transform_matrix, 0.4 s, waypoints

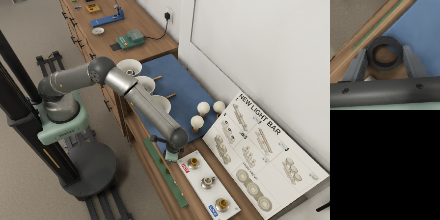R 400 -470 20, -1 25 -97, 59 78 20, 53. Base. Camera 147 -887 953, 30 55 -78, 88 -47 1
matrix: -0.806 0.592 -0.005 0.400 0.573 0.782 0.247 -0.470 0.150 0.196 -0.969 0.020; gripper: 0.053
base: 0.000 0.000 0.000

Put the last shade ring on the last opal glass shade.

matrix: -0.805 0.593 -0.007 0.400 0.574 0.782 0.243 -0.470 0.149 0.191 -0.970 0.035; gripper: 0.044
